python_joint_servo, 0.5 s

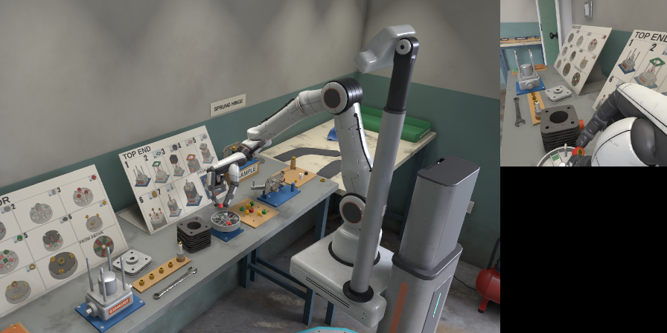R joints -1 16 115 -94 -80 123, 481 232 108, -43 42 -80, 57 81 12, 3, tips 21 50 177, 22 84 178, 9 64 89, -14 61 80, -31 59 72. Torso joints 462. Base. Camera -522 1084 875, 64 -63 -43, -68 -73 5
arm.servo_j([-0.016, 0.280, 2.012, -1.648, -1.391, 2.139])
arm.gripper.move(0.003)
arm.move_thumb(0.021, 0.050, 0.177)
arm.move_index(0.022, 0.084, 0.178)
arm.move_middle(0.009, 0.064, 0.089)
arm.move_ring(-0.014, 0.061, 0.080)
arm.move_little(-0.031, 0.059, 0.072)
torso.move(0.462)
base.move(0.000, 0.000, 0.000)

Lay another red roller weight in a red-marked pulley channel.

arm.servo_j([-0.039, 0.361, 2.053, -1.544, -1.322, 2.169])
arm.gripper.move(0.000)
arm.move_thumb(0.022, 0.057, 0.175)
arm.move_index(0.023, 0.077, 0.176)
arm.move_middle(0.009, 0.064, 0.090)
arm.move_ring(-0.014, 0.061, 0.079)
arm.move_little(-0.031, 0.059, 0.073)
